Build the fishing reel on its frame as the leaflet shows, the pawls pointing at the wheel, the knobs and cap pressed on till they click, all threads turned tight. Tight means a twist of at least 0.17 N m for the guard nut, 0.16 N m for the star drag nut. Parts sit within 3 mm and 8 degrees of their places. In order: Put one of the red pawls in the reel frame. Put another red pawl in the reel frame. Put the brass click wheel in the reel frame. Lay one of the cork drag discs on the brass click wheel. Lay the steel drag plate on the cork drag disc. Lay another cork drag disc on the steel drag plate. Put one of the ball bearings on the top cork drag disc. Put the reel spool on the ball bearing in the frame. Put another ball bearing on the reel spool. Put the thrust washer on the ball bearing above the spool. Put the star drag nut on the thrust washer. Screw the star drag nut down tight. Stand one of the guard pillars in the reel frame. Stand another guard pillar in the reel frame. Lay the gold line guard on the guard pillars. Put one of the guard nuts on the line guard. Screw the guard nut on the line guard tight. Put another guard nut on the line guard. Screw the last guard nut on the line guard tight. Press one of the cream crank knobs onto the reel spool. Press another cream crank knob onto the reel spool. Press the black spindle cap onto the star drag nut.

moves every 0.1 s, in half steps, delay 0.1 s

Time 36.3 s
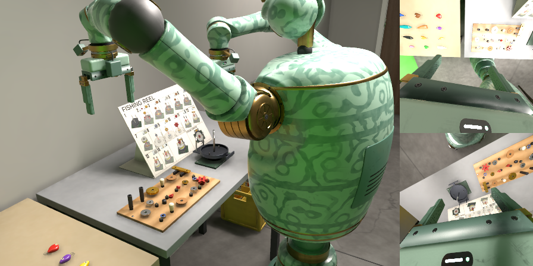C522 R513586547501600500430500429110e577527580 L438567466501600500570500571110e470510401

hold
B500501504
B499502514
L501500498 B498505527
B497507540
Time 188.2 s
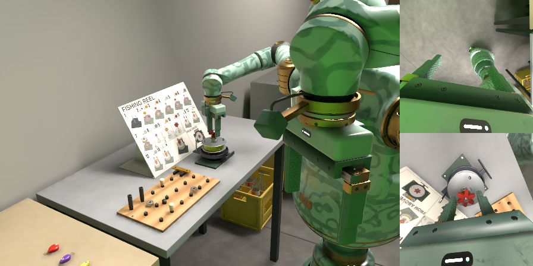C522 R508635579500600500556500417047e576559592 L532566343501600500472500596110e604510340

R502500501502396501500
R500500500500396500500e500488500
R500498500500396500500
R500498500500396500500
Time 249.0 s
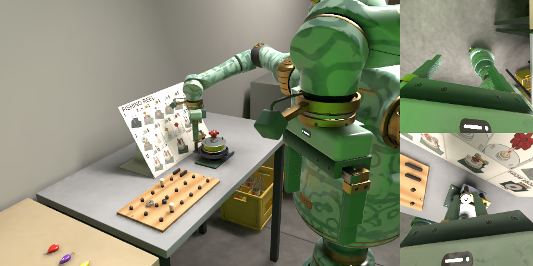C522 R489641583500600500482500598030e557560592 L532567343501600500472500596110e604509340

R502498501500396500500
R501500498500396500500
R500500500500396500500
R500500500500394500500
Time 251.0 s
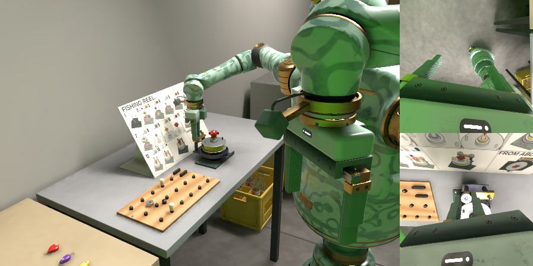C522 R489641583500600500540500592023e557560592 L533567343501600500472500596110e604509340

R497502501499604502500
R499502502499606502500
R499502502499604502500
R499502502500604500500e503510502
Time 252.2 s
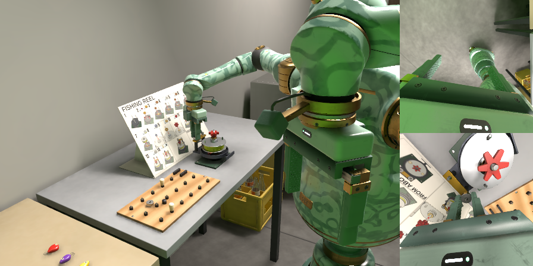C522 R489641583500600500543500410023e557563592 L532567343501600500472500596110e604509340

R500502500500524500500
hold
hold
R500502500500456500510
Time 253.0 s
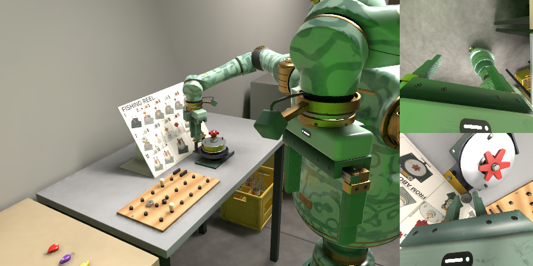C522 R489641583500600500560500420029e557562592 L532567343501600500472500596110e604510340

R500498500500394500500
R500498500500396500500
R500500500500396500500
R500500500502396501500e502500501
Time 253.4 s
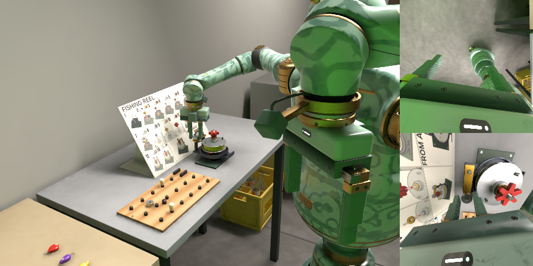C522 R489641583500600500599500484029e557562592 L532567343501600500472500596110e604510340

R500500500502396501500
R500498500500396500500
R502500501500396500500
R500500500500396500500
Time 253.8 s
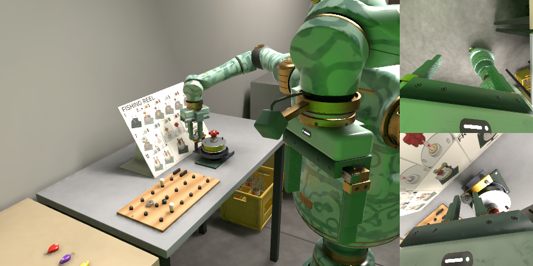C522 R489641583500600500582500557029e557561592 L532567343501600500472500596110e604509340

R503500499500396500500e500498500
R500498500500396500500
R500498500502396501500
R500498500502394501500e500498500
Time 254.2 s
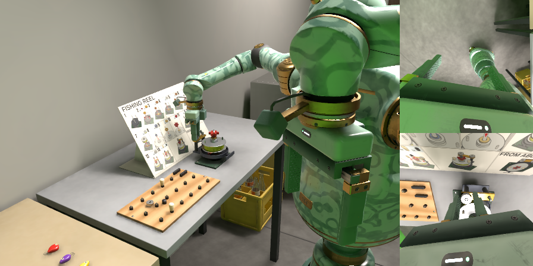C522 R489641583500600499521501598029e557560592 L532567343501600500472500596110e604510340

R500500500500396500500
R502500501501396498500
R502500501501396498500
R501498498500396500500e502504501
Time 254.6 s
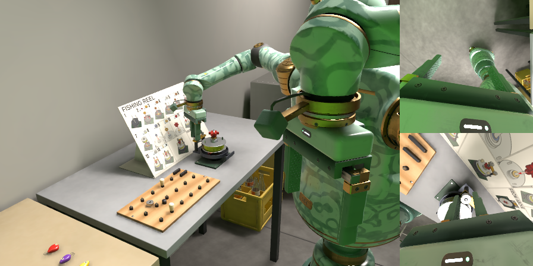C522 R489641583500600500447500585029e556559591 L532567343501600500472500596110e604510340

R500498500500396500500
R500498500500396500500
R500500500500404500500
R500500500500438500500
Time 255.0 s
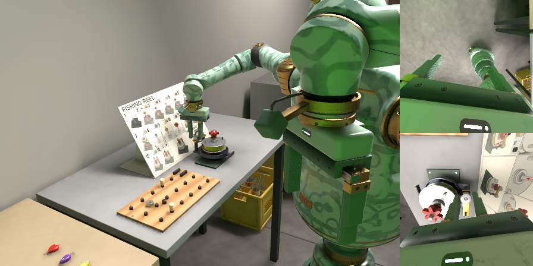C522 R489641583500600500403500524029e556559591 L532566343501600500472500596110e604509340

R502500501500482500482
R500500500500538500500
R498498499500582500500
R498500499500602500500
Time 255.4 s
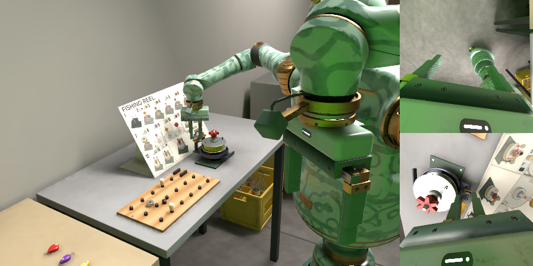C522 R489641583500600500400500509024e556559591 L532567343501600500472500596110e604509340

R498500499500604500500e502508501
R500500500499606502500
R498500499499606502500
R498500499500606500500
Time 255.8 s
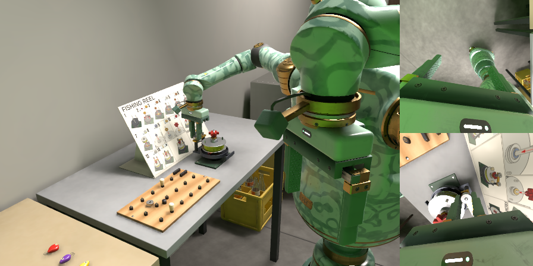C522 R489641583500600500433500574024e557560592 L532567343501600500472500596110e604510340

R497500501500604500500
R497500501500604500500e502508501
R497500501499604502500
R497500501499604502500
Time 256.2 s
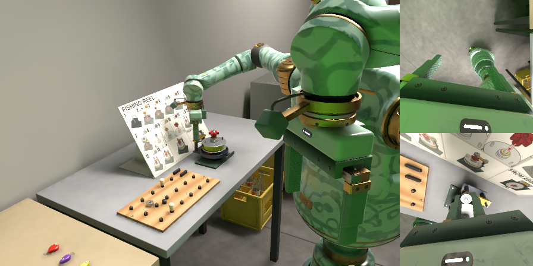C522 R489641583500600500503500600024e557560591 L532567343501600500472500596110e604510340

R497500501499604502500
R497500501499604502500
R497500501499604502500
R499500502499606502500e503510502
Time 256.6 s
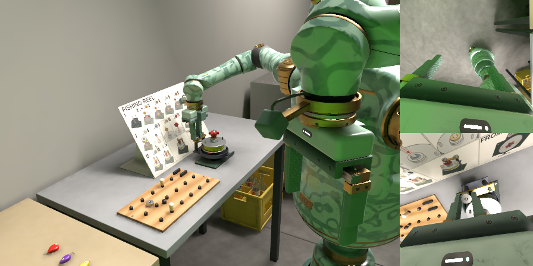C522 R489641583500600500571500571024e557561592 L532567343501600500472500596110e604510340

R499500502500606500500
R499500502499604502500
R499500502499604502500
R499500502500604500500
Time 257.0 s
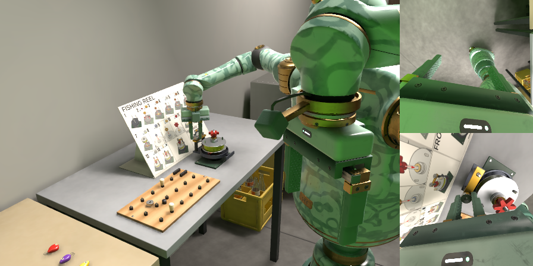C522 R489641583500600500600500502024e557562592 L532567343501600500472500596110e604509340

R499500502500604500500
R499500502500604500500e503510502
R499500502500604500500
R500500500500606500500
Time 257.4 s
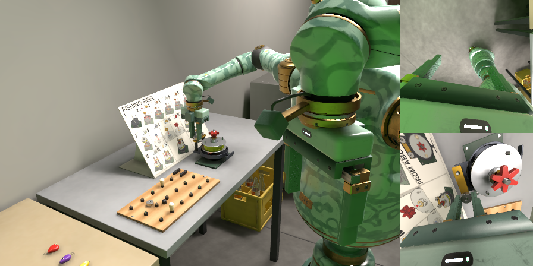C522 R489641583500600500574500432024e557563592 L532567343501600500472500596110e604509340

R500500500500598500500
R500500500500562500500
hold
hold
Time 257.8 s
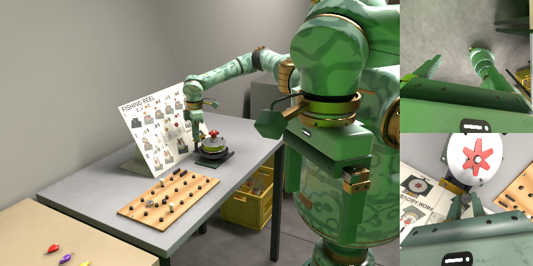C522 R489641583500600500518500402024e557563592 L532567343501600500472500596110e604509340

R500500500500500500500
R500500500500494500510
R500500500500458500506
R500500500500418500500
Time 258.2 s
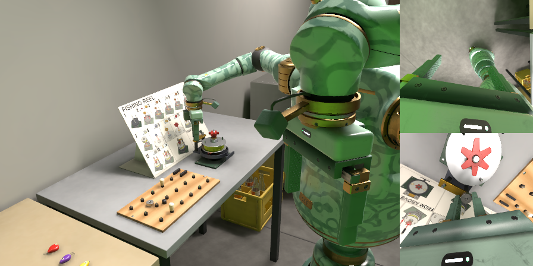C522 R489641583500600500521500402033e557563592 L532567343501600500472500596110e604509340

R502500501500400500500e502500501
R502500501500396500500
R500498500500396500500
R500498500502396501500
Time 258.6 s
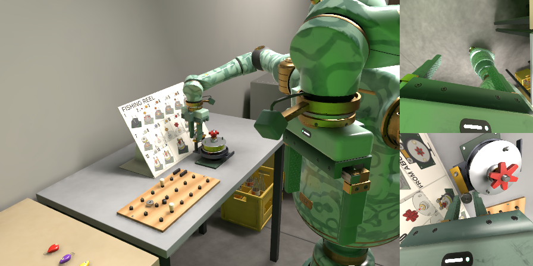C522 R489641583500600500580500441030e557563592 L532567343501600500472500596110e604510340

R500500500502394501500
R502500501500394500500e502502501
R502498501501396498500
R500498500500396500500
